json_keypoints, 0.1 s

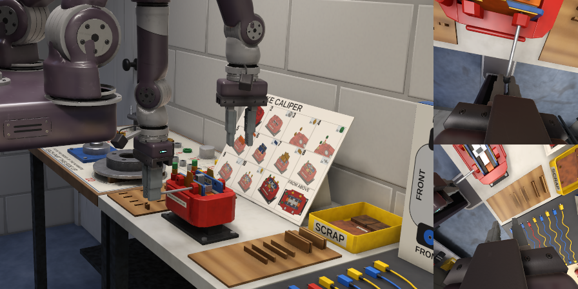R 393 -193 256, 1 0 -100, 94 -34 1, 28. L 271 -44 111, 0 0 -100, 0 -100 0, 13. Base. Camera -314 -1185 557, 53 81 -25, 84 -54 4
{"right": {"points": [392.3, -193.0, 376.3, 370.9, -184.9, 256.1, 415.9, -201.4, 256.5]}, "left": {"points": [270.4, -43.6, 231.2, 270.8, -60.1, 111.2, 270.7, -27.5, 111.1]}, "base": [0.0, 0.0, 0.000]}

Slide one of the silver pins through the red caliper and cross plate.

{"right": {"points": [392.4, -192.9, 376.2, 371.0, -184.8, 256.0, 416.0, -201.3, 256.4]}, "left": {"points": [285.8, -43.8, 231.4, 286.0, -54.5, 111.4, 285.9, -34.2, 111.4]}, "base": [-0.2, 0.0, 0.000]}
